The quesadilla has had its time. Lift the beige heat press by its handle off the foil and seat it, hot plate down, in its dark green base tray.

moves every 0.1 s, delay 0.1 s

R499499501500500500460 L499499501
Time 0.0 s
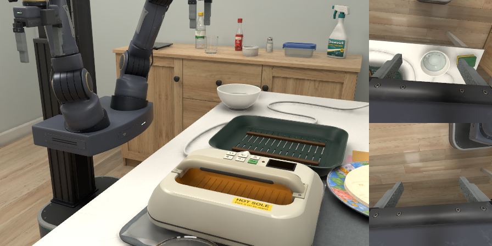C520 R408543499500600500542500591110e391494575 L514530575500600500542500591110e479503638

R507500494498499499460
R520502483495498497460
R532505473492497494500
R540506466490497493460
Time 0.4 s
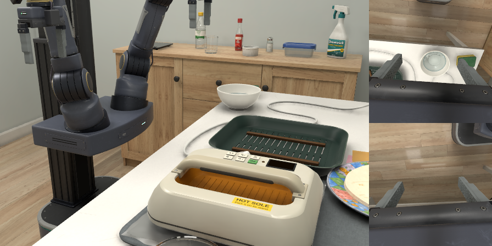C520 R415544492504600494540504592093e391494571 L514530575500600500542500591110e479503637

R543506463488496493463
R545505461488496492500
R545505462488496492500
R545505462488496492500
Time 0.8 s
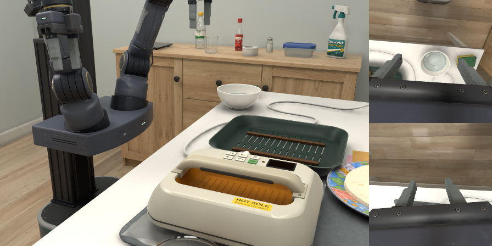C520 R434547476515597479536515592056e391495559 L514530575500600500542500591110e479503637

R545505461488496492500
R545505461488496492500
R545505462488496492500
R545504462488496492500
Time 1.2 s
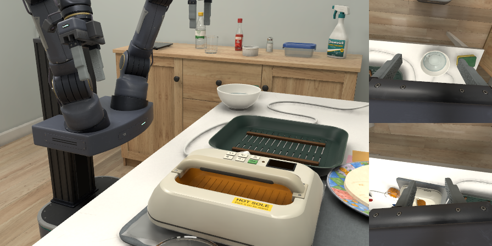C520 R453550459526590465533526591056e393498545 L514530575500600500542500591110e479503637

R545504462488496492500
R544505463488496492500
R545505462487496492500e512517463
R545505462487496492500
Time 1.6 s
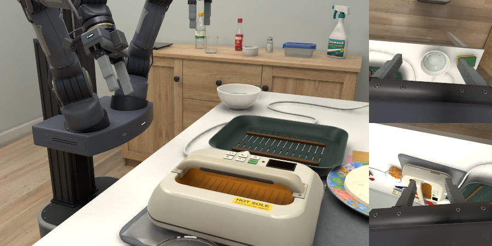C520 R472552443538579452531538587056e397504530 L514530575500600500542500591110e478503638

R544506462488496492500
R544506463488496492500
R543507463488496493500
R543508464488496493500
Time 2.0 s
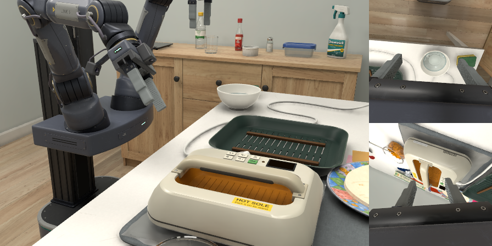C520 R490555426549566443531548582056e406513515 L514530575500600500542500591110e478503638

R544509463487496492500
R543510463487497492500
R537509468489497493500
R530506476491497495500
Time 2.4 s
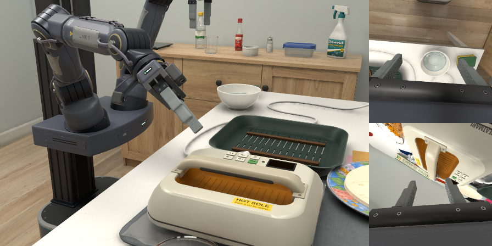C520 R509561410559549436532559574056e418527504 L514530575500600500542500591110e478502638

R518503484494498496500
R508500494
hold
hold
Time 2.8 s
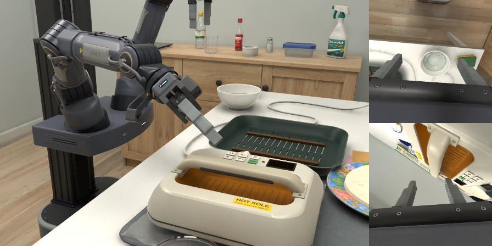C520 R513561407561545435533561573056e422532501 L514530575500600500542500591110e478502638

hold
hold
hold
R499497502
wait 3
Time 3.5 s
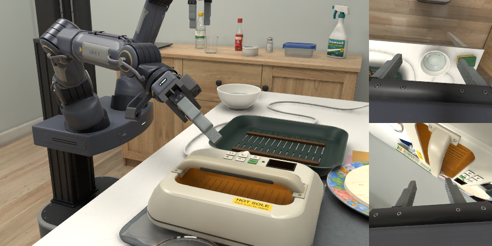C520 R513561407561545435533561572056e422532501 L514530575500600500542500591110e478502638

R507509494
R514520487
R519526481 L500500501
R519523480
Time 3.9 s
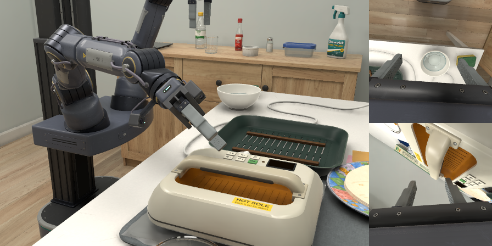C520 R516567403561546435532561573056e429541498 L514530575500600500542500591110e478502638

R516518485
R511511490
R504503495
hold
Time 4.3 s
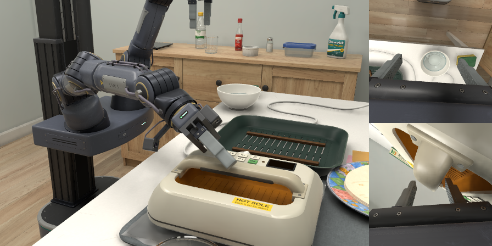C520 R523574396561546435532561573056e440554497 L514530575500600500542500591110e478502638

hold
R499498502500500500460
R499499502500500500460
R500499502500500500460
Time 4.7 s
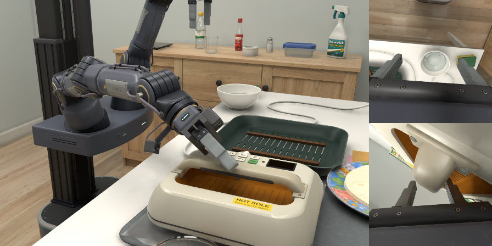C520 R523574396561546435532561573056e440554497 L514530575500600500542500591110e478502638

hold
hold
hold
hold
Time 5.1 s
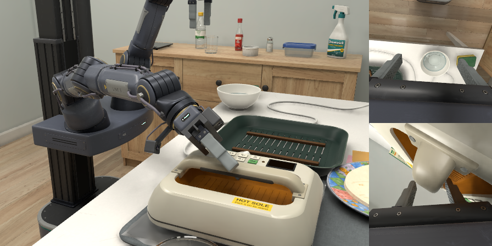C520 R523574396561546435533561573044e440555497 L514530575500600500542500591110e478502638

R499498502499500500460
R498497501499501500490
R499497501499500500490
R499497501500500500490
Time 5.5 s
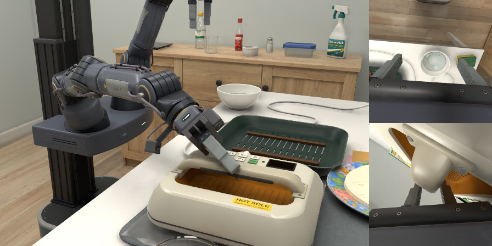C520 R523574396561546435532561573035e440554497 L514530575500600500542500591110e478502638

hold
hold
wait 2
R499489503497500501500
R500481505494500502500
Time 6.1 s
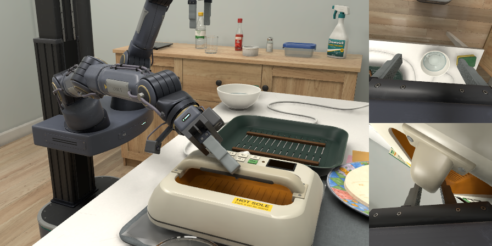C520 R523574396560546434532561572035e440554497 L514530575500600500542500591110e478502638

R502473508489500504500
R502467510487500504500
R500466510489500502500
R498465509491500500500
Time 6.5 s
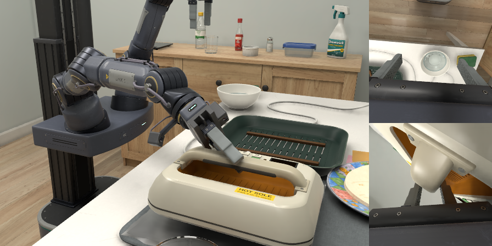C520 R524569398556542429527572564034e438545499 L514530575500600500542500591110e478502638

R500468510
R503469512
R506472517
R509472522
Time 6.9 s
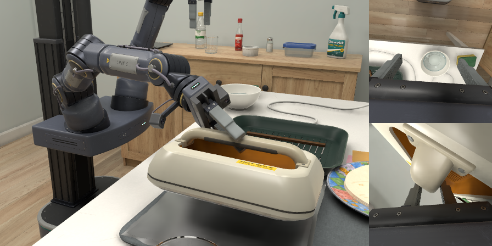C520 R526560403556539427526575560034e438539502 L514530575500600500542500591110e478502638

R512473529
R514478535499500498500e502479514
R517485541
R519488545500500497500
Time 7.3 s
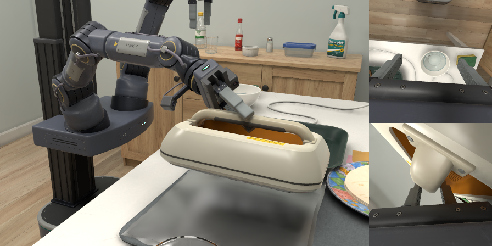C520 R532556414555539426526576560034e439530510 L514530575500600500542500591110e478502638

R521489548
R522489550500500497500
R523489552500500498500
R522490551
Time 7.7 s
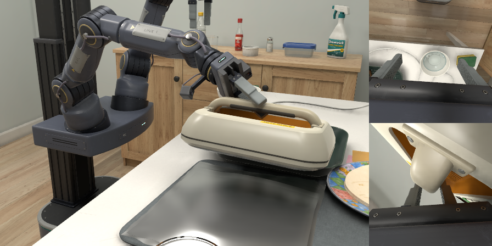C520 R543555436555539426527575560034e444521521 L514530575500600500542500591110e478502638

R521491548500500498500
R519493544
R517495540499501498500
R515497535
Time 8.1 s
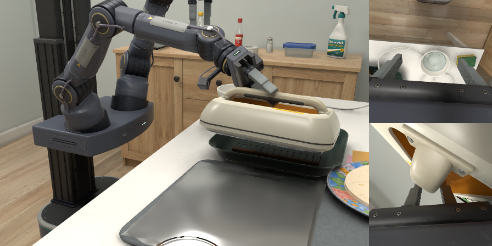C520 R552556454554539426528575560034e450518531 L514530575500600500542500591110e478502638

R512498529
R510498524
R506498518
R504496512e505502502
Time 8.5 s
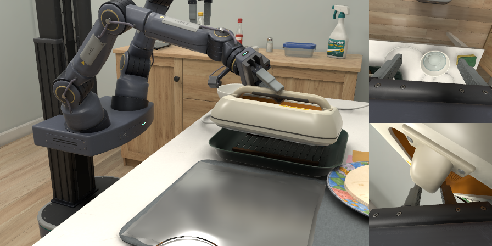C520 R557559463554540426528575560034e454518535 L514530575500600500542500591110e478502638

R501493507e503502498
R499491503499500497500
hold
hold
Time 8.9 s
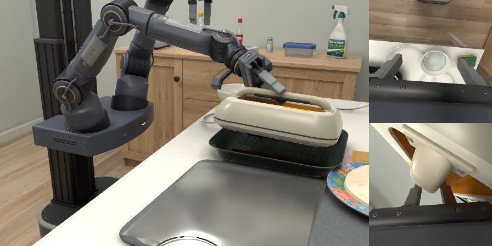C520 R558560465555539426528575560034e453518535 L514530575500600500542500591110e478502638

R499490503
hold
R499491502
R501497505499500496500
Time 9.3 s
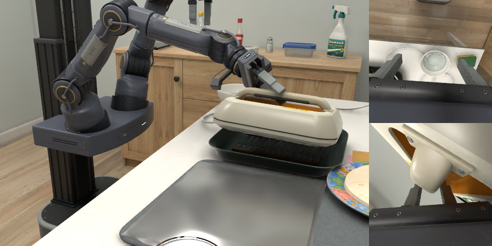C520 R558560465554539426528575560034e454518535 L514530575500600500542500591110e478502638

R502503509498499495500
R503506514
R502505515500500497500
R501505512502501496500
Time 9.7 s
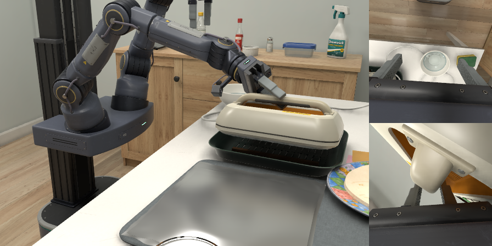C520 R559565468556537426530575560034e456518538 L514530575500600500542500591110e478502638

R499506508504500495500
R498507503506500495500
R497506500507501494500
R497503498506501494500
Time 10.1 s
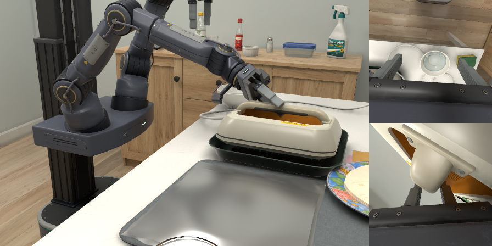C520 R559571470558541429533568566034e456519537 L514530575500600500542500591110e478502638

R498501500504500495500
R499497502502500496500
hold
hold
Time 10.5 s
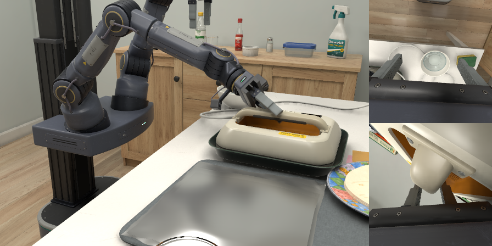C520 R559574469560542432535562570034e455519535 L514530575500600500542500591110e478502638

hold
R500499501500501500522
hold
hold
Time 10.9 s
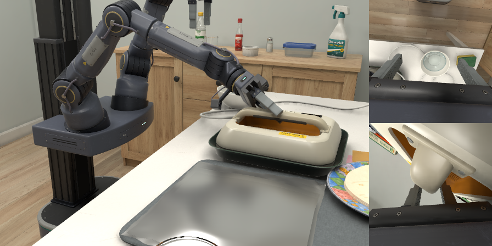C520 R559574469559543432535562570034e455519535 L514530575500600500542500591110e478502638

hold
hold
hold
R495499505
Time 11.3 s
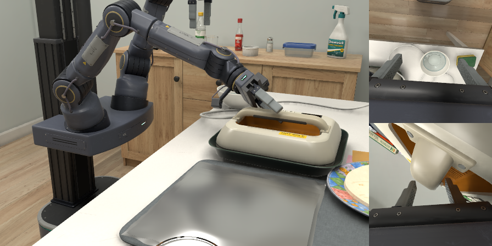C520 R559573470560542432536562570056e456520535 L514530575500600500542500591110e478502638

R489491512
R481482520
R474476527
R469473530
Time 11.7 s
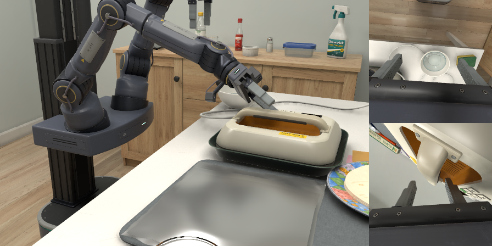C520 R552567477560542432536562570056e448512539 L514530575500600500542500591110e478503638

R467472529
R468474526
R472477523
R481484516
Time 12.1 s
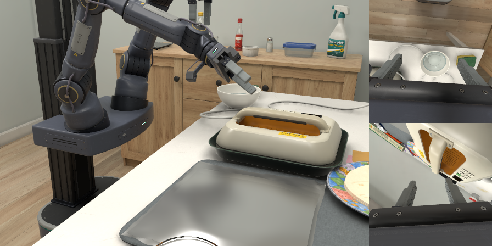C520 R540556488560542432536562570056e433503543 L514530575500600500542500591110e478503638

R491493508
hold
hold
hold
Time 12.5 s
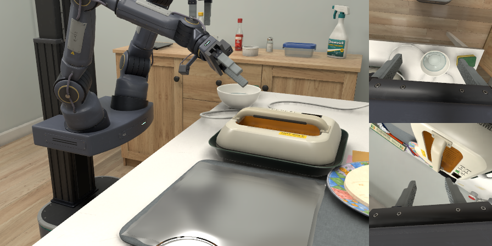C520 R538555490559542432536562570056e431501544 L514530575500600500542500591110e478503638

hold
hold
hold
hold
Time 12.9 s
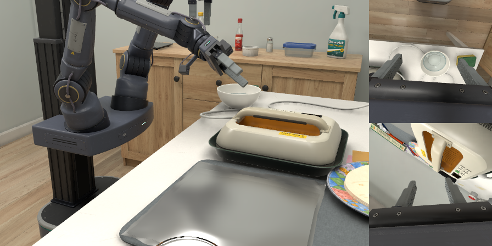C520 R538555490559543432536562570056e431502544 L514530575500600500542500591110e478503638

hold
hold
hold
hold
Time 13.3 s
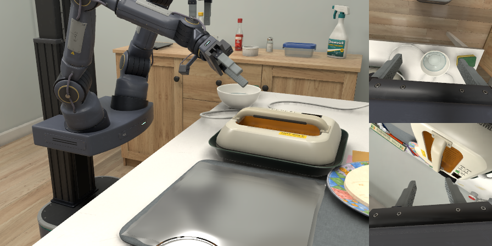C520 R538555490559543432536562570056e431502544 L514530575500600500542500591110e478503638

done
